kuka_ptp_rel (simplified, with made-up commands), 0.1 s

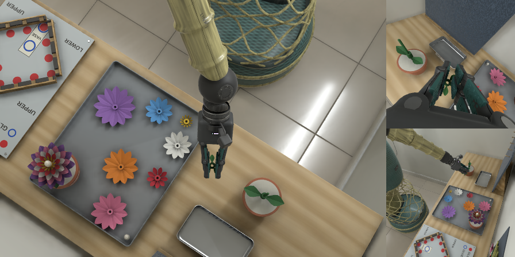R joints 141 3 29 111 -121 -22 -67, 809 47 181, 67 20 -72, 28 -96 0, 15. Torso joints 564. Camera 985 50 1382, -20 -6 -98, -32 95 0

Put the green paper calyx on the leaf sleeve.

PTP_REL {A1 0.92, A2 -2.65, A3 -0.13, A4 -1.51, A5 2.91, A6 1.59, A7 -0.95}
GRIP(12.9)
